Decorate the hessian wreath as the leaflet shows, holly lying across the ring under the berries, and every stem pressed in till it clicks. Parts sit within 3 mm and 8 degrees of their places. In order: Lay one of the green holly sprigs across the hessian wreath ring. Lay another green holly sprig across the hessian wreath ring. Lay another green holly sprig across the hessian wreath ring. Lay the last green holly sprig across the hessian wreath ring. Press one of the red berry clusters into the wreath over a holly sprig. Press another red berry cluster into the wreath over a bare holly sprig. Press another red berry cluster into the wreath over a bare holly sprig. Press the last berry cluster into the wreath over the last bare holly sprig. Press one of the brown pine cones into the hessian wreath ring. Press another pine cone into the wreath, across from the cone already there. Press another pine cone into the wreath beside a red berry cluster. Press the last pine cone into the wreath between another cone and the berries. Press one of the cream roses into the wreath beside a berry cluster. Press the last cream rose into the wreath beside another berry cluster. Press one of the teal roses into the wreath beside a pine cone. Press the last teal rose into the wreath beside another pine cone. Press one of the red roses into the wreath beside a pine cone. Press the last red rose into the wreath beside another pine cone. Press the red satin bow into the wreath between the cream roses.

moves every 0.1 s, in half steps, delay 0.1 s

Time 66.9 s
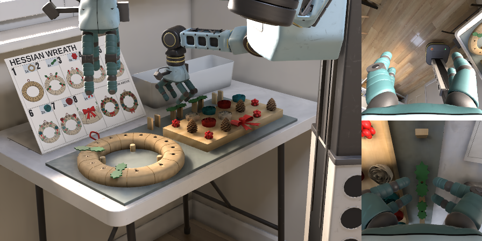C523 R495676712501600500428500569036t519473611i519526610m481526610r481473611e558610670 L467582493500600500495500600112t519566631i519434631m481434631r481566631e531539453

R502526500
R502520500t500504498i500495499m500495499r500504498
R502512500t500510498i500489499m500489499r500510498
Rt500510498
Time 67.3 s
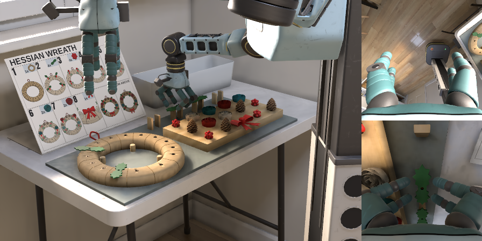C523 R495682711501600500428500569033t519475610i519524610m481524610r481475610e557611669 L467582493500600500495500600112t519566631i519434631m481434631r481566631e531539453

R502502500t500511499i500494499m500494499r500511499
Rt500500499i500498498m500499498r500502498
Rt500500498i500497497m500497497r500502497
R500506502t500500498i500495497m500496497r500502497
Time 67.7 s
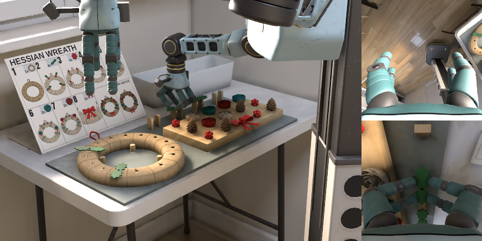C523 R495681711500600500428500569020t519483610i519519610m481518609r481482610e557611669 L467582493500600500495500600112t519566631i519434631m481434631r481566631e531539453

Rt500504498i500493497m500494497r500505497
Rm500494498r500507498
Rt500505498i500493497r500507497
R502500500m500493497
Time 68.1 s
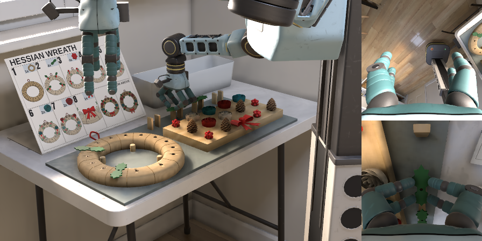C523 R495682711500600500428500569020t519482608i519518609m481517608r481481608e557611669 L467582493500600500495500600112t519566631i519434631m481434631r481566631e531539453

R502494500500496500500
R502482500500488500500
R499464496500478500500
R494444489500468500500
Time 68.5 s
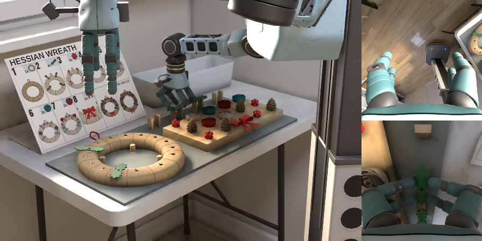C523 R495681711500600500426500568020t519482609i519518609m481517609r481481609e557611669 L467582493500600500495500600112t519566631i519434631m481434631r481566631e531539453

R480436469498462500500
R460440443498458500500
R443456418498458500500
R431474402500456500500
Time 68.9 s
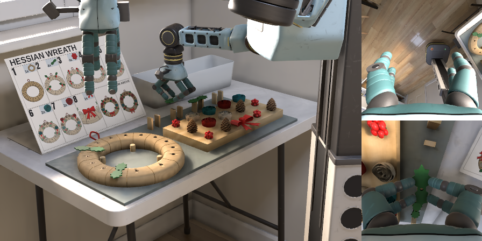C523 R491671706500600500413500550020t519482608i519518609m481517609r481482609e559609671 L467581493500600500495500600112t519566631i519434631m481434631r481566631e531539453

R428488394500456500500
R425496391498456500500
R425498391498458500500
R425500391498458500500
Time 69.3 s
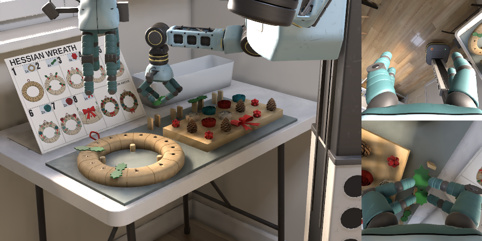C523 R480669689501600501404500528020t519482608i519518609m481517609r481482609e552611670 L467582493500600500495500600112t519566631i519434631m481434631r481566631e531539453

R425498391498456500500
R425498393498456500500
R428500398498456502500
R435504409498456502500
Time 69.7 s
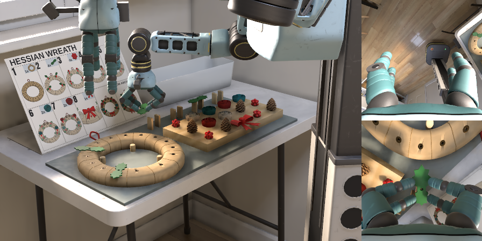C523 R469669674501600500400501507020t519482608i519518609m481517609r481482609e545612668 L467582493500600500495500600112t519566631i519434631m481434631r481566631e531539453

R446506425498460502500
R462506442498466500500
R476504464498476500500
R490502482
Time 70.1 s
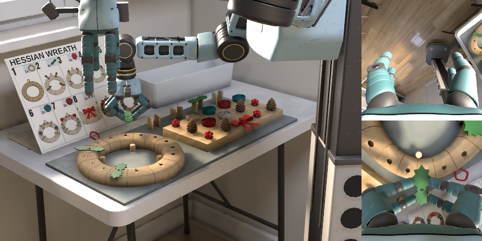C523 R459670661501600500401501484020t519482608i519518609m481517609r481482609e536612664 L467582493500600500495500600112t519566631i519434631m481434631r481566631e531539452

hold
R500500498
hold
hold
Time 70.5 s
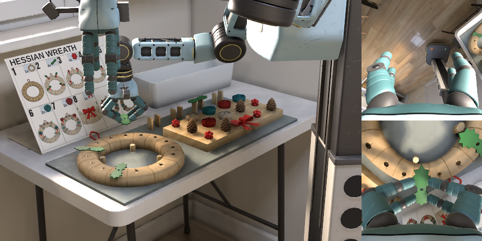C523 R458671658500600500402500478020t519482608i519518609m481517609r481482609e534612664 L467582493500600500495500600112t519566631i519434631m481434631r481566631e531539452

R502510502
R502520502
R502534502
R502544502
R502546502500500502500
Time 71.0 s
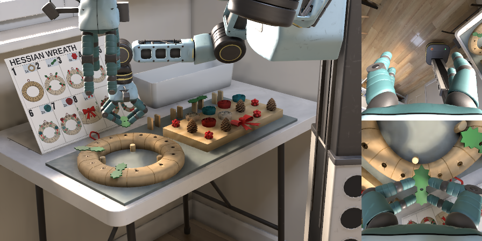C523 R458673658501600500402500478020t519482608i519518609m481517609r481482609e534612663 L467582493500600500495500600112t519566631i519434631m481434631r481566631e531539452

R502546500
R502536500
R502526500t500503499i500494497m500494497r500505498
R502516502t500501500i500498499m500498499r500502500
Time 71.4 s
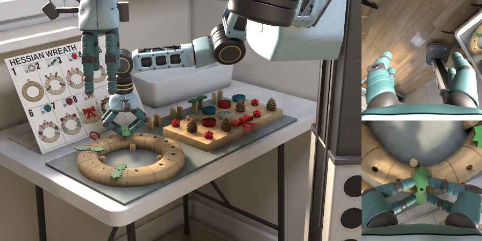C523 R458681658500600500402500478020t519482608i519518609m481517609r481482609e533613661 L467582493500600500495500600112t519566631i519434631m481434631r481566631e531539452

Rt500499500i500501500m500501500r500499500
R502504500t500497500i500504500m500504500r500497500
Rt500495500i500506500m500506500r500495500
Rt500494501i500507501m500508501r500494501
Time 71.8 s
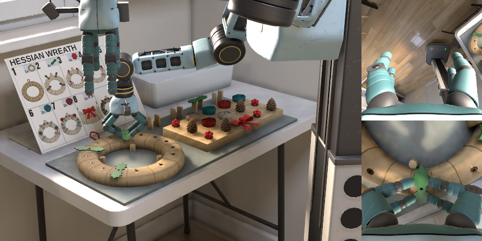C523 R458683659500600500402500478022t519481609i519519609m481518609r481481609e533613661 L467582493500600500495500600112t519566631i519434631m481434631r481566631e531539452

Rt500495501r500495501
hold
hold
R502498502
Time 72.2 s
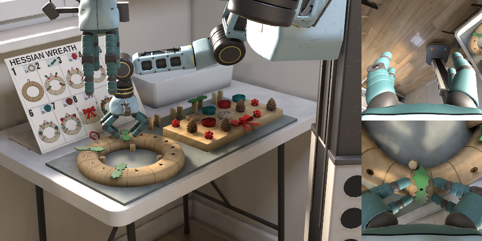C523 R458683658500600500402500478035t519474610i519525610m481526610r481475610e533613661 L467582493500600500495500600112t519566631i519434631m481434631r481566631e531539452

R502494502
R502484502
R502470502
R508450509500508500500
R517434521500516500500t500499501i500501501m500501501r500499501
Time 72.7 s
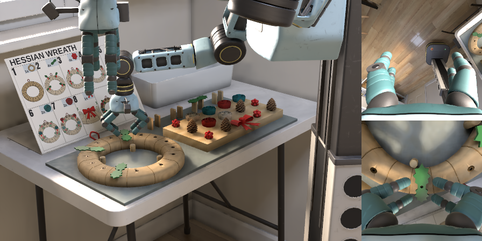C523 R458679659500600500402500479035t519474610i519526610m481526610r481474610e534613662 L467582493500600500495500600112t519566631i519434631m481434631r481566631e531539452

R539438549500524498500
R560454576500532498500
R577474597500536498500
R587488605500538500500
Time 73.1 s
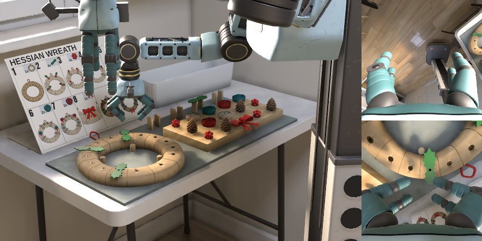C523 R464671666500600500400500492037t519474611i519526611m481526611r481474611e539612666 L467582493500600500495500600112t519566631i519434631m481434631r481566631e531539452

R588496611500538500500
R588498611502538500500
R588500611502538498500
R588500611502538498500
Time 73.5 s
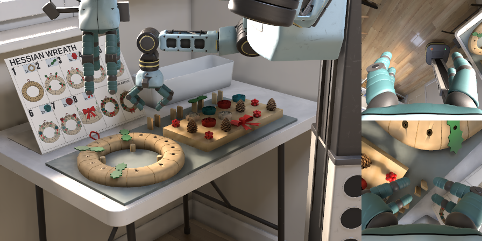C523 R477670684499600499401499513037t519474611i519526611m481526611r481474611e551610671 L467582493500600500495500600112t519566631i519434631m481434631r481566631e531539452

R587500609500540498500
R587500609502540500500
R587500609502540500500
R587500609502538500500
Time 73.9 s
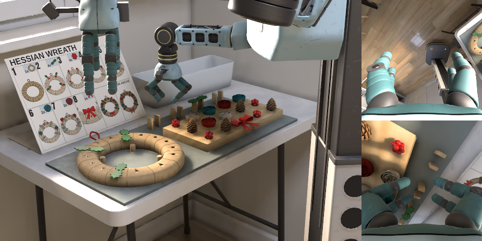C523 R491670701500600499406500534037t519474611i519526611m481526611r481474611e561608673 L467582493500600500495500600112t519566631i519434631m481434631r481566631e531539453

R587500609502538498500
R587500607502538498500
R579502598502538498500
R570506586502538500500
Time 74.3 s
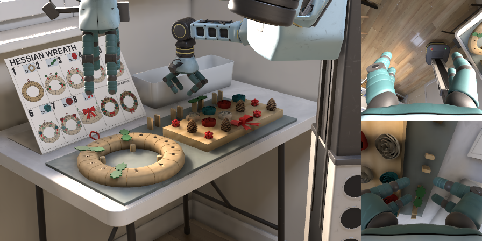C523 R506670721500600499417500556037t519474611i519526611m481526611r481474611e566604675 L467582493500600500495500600112t519566631i519434631m481434631r481566631e531539453

R554508565502532500500
R538508545502526500500
R522504526502516500500
hold
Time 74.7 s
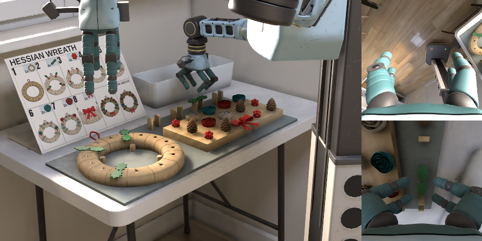C523 R513672730500600499426500567037t519474611i519526611m481526611r481474611e566604676 L467581493500600500495500600112t519566631i519434631m481434631r481566631e531539453

R505500503
hold
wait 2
R500510500
R500522500
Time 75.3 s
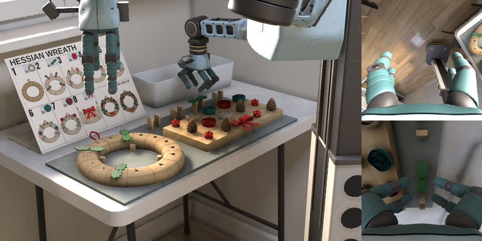C523 R513672731500600500428500569037t519474611i519526611m481526611r481474611e566603676 L467582493500600500495500600112t519566631i519434631m481434631r481566631e531539453

R500534498
R502538498
R502538498
R502534500
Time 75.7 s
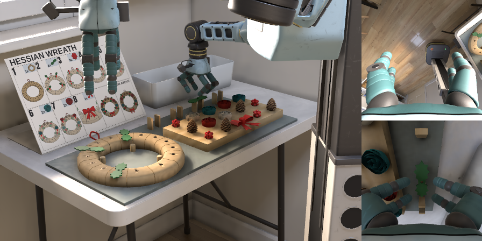C523 R513676730500600500428500569037t519474611i519526611m481526611r481474611e564604676 L467582493500600500495500600112t519566631i519434631m481434631r481566631e531539453

R502528500
R502520500500502500500t500504498i500496498m500496498r500504498
R502512500t500510498i500490498m500490498r500510498
R502506500t500510498m500490498
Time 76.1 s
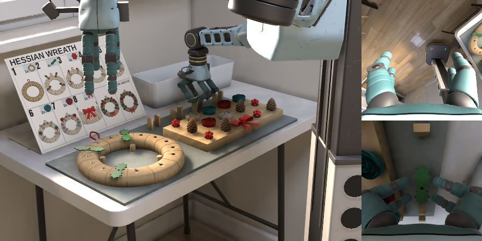C523 R513681730500600500428500569036t519474610i519526611m481526611r481474611e562605676 L467582493500600500495500600112t519566631i519434631m481434631r481566631e531539453

Rt500511499i500489499m500489499r500511499
Rt500499499i500499498m500499498r500501498
Rt500499498i500498497m500498497r500502497
Rt500499498i500498497
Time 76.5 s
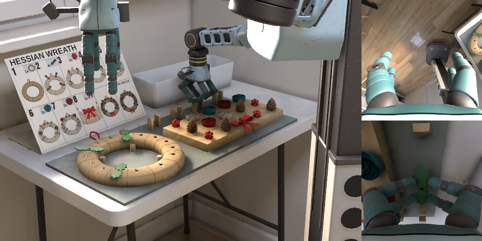C523 R513681730500600500428500570020t519483610i519518610m481518610r481482610e562605676 L467582493500600500495500600112t519566631i519434631m481434631r481566631e531539453

Rt500504499i500495498m500495498r500505498
hold
Ri500495499
R502500500i500494498m500494498r500506498
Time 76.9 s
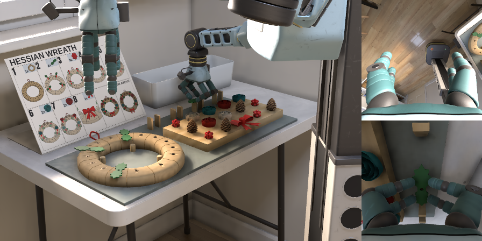C523 R513682730500600500428500570020t519482608i519518608m481518608r481482608e562605676 L467582493500600500495500600112t519566631i519434631m481434631r481566631e531539453

R502492500500502500500t500504498i500493497m500493497r500506497
R502482500500504500500i500492496m500492496r500507496
R501462494500510500500
R498440480500514500500
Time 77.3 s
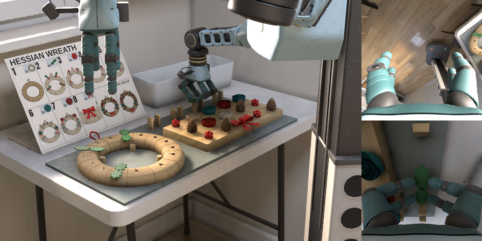C523 R513681730500600500429500570020t519482609i519518609m481518609r481482609e562605676 L467582493500600500495500600112t519566631i519434631m481434631r481566631e531539453

R490432453500518500500
R483442418500520500500
R477460386500520500500
R473478367498520500500
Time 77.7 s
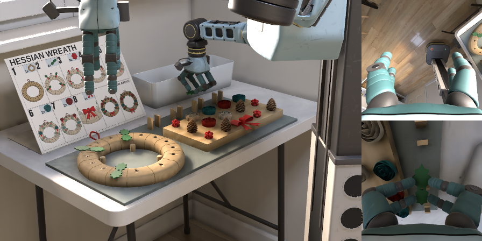C523 R512672725500600501435500576020t519482609i519518609m481518609r481482609e567606673 L467581493500600500495500600112t519566631i519434631m481434631r481566631e531539453

R471490359498520500500
R469498355498520500500
R469500355498520500500
R469500355498520500500
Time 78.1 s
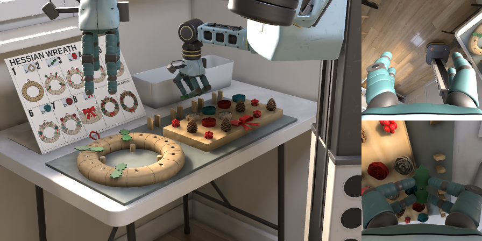C523 R507669703500600501444499583020t519482609i519518609m481518609r481482609e572610662 L467582493500600500495500600112t519566631i519434631m481434631r481566631e531539453

R469498355498522500500
R471498355498520500500
R469498355498520500500
R469500357498520500500
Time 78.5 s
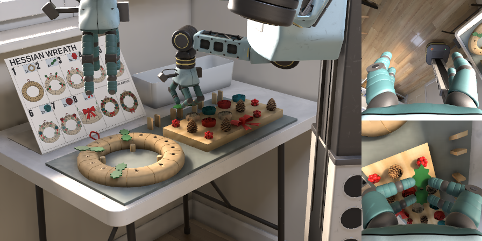C523 R502669680500600501454499589020t519482609i519518609m481518609r481482609e573614651 L467582493500600500495500600112t519566631i519434631m481434631r481566631e531539453

R469500357496520501500
R469500357496520501500
R471500365498520500500
R473502379498520500500
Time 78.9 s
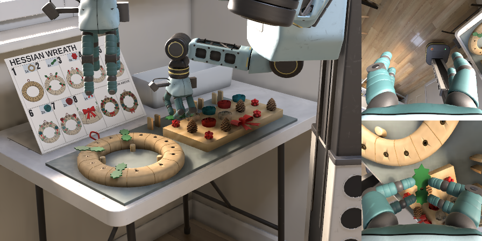C523 R497669657500600500464500593020t519482609i519518609m481518609r481482609e572617639 L467582493500600500495500600112t519566631i519434631m481434631r481566631e531539453

R480504402498518500500
R485508426498516500500
R492506453
R497504476500506500500
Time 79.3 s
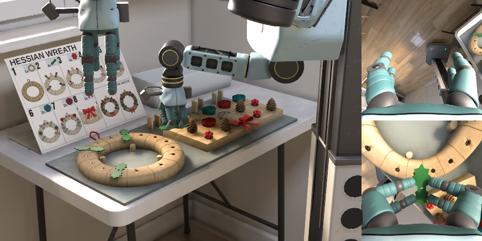C523 R494670639500600500474500597020t519482609i519518609m481518609r481482609e569618630 L467582493500600500495500600112t519566631i519434631m481434631r481566631e531539453

hold
hold
hold
R500500502
hold
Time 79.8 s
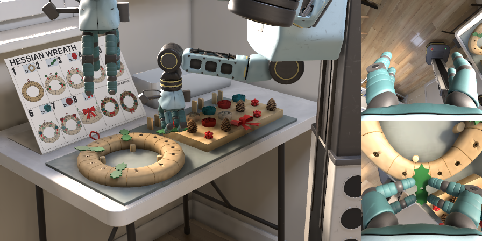C523 R493670636500600500477500597020t519482609i519518609m481518609r481482609e569618628 L467582493500600500495500600112t519566631i519434631m481434631r481566631e531539453

R500506502
R503516504
R503530504
R505540503
R502546502
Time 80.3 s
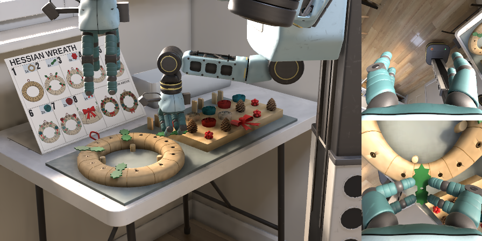C523 R493673636500600500477500597020t519482609i519518609m481518609r481482609e569618628 L467582493500600500495500600112t519566631i519434631m481434631r481566631e531539453

R502548502
R502542502
R502532502
R502522502t500502499i500496498m500496498r500504498
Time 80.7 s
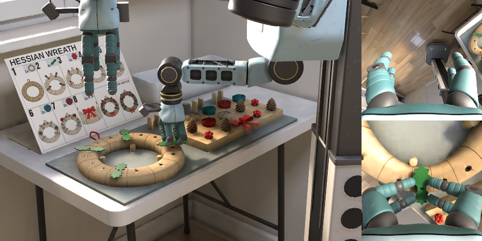C523 R493681636501600500477500597020t519482609i519518609m481518609r481482609e568618628 L467582493500600500495500600112t519566631i519434631m481434631r481566631e531539453

Rt500500501i500499500m500500501r500500499
R502506502t500498500i500502500m500502500r500498500
Rt500495500i500505500m500505500r500495500
Rt500492501i500508501m500508501r500493502
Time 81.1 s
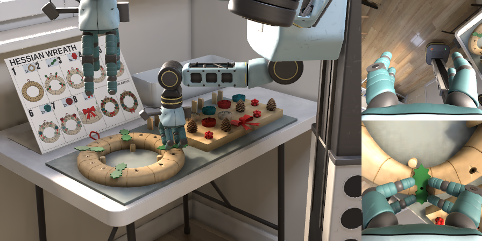C523 R493683637500600500477500597021t519481609i519519609m481519609r481481608e568618628 L467582493500600500495500600112t519566631i519434631m481434631r481566631e531539453

Rt500494501m500506501
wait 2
Rr500498500
hold
R500500502
hold
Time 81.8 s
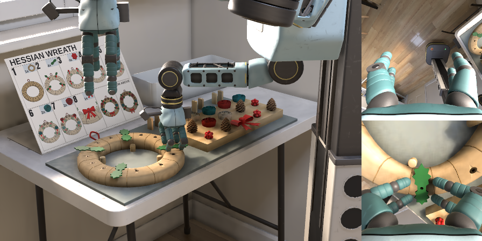C523 R493683637500600500477500597035t519474610i519526610m481525610r481474610e569618628 L467582493500600500495500600112t519566631i519434631m481434631r481566631e531539453

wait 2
R500496502
R502486502
R502476502
R502458502
R502446502
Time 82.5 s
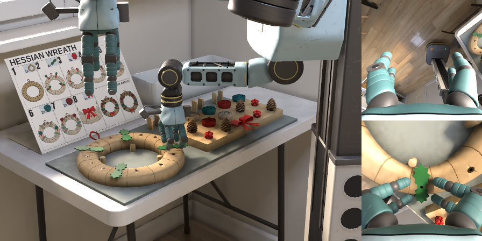C523 R493681637500600500477500597035t519474610i519526610m481525610r481474610e569618628 L467582493500600500495500600112t519566631i519434631m481434631r481566631e531539453

R500442502
R500448502
R500466502
hold
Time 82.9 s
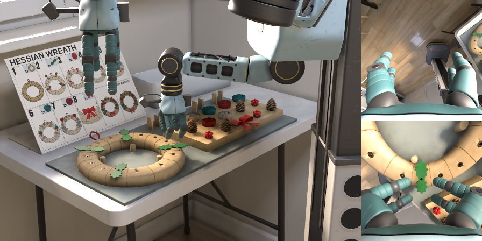C523 R493672637500600500477500597035t519474610i519526610m481525610r481474610e569618627 L467582493500600500495500600112t519566631i519434631m481434631r481566631e531539453

R502494502
hold
hold
hold
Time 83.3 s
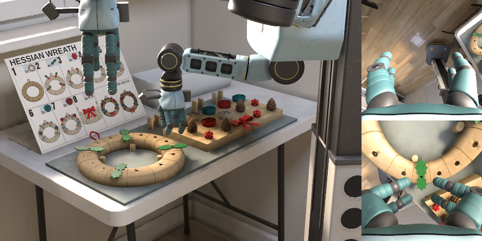C523 R493671637500600500477500597035t519474610i519526610m481525610r481474610e569618627 L467582493500600500495500600112t519566631i519434631m481434631r481566631e531539453

Rt500498503i500502503m500502503r500498503
Rt500489512i500511512m500511512r500489512
Rt500476519i500525520m500525520r500475520
Rt500469518i500534518m500534518r500466518
Rt500471510i500529511m500530511r500471511
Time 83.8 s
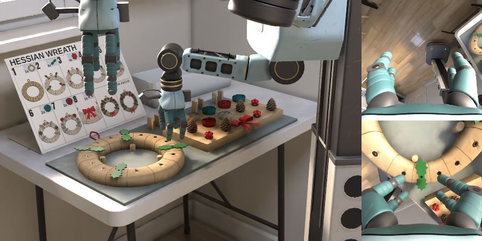C523 R493671637500600500477500597067t518458626i519541625m481541625r481459625e569618627 L467582493500600500495500600112t519566631i519434631m481434631r481566631e531539453

Rt500483502i500519503m500519503r500481503
Rt500492499m500509500
hold
hold
R505488505500498500500t500512500i500488500m500488500r500512500
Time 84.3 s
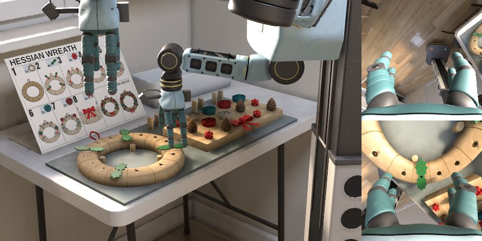C523 R493671637500600500477500597112t518434631i519566631m481566631r481434631e569618627 L467582493500600500495500600112t519566631i519434631m481434631r481566631e531539453

R510478510500496500500i500488500m500488500r500512500
R528470525500494500500t500512500i500489500m500489500r500511500
R550472543500492500500t500511499i500490499m500490499r500510499e542486526
R572480563500490500500t500512500i500490500m500489500r500511500
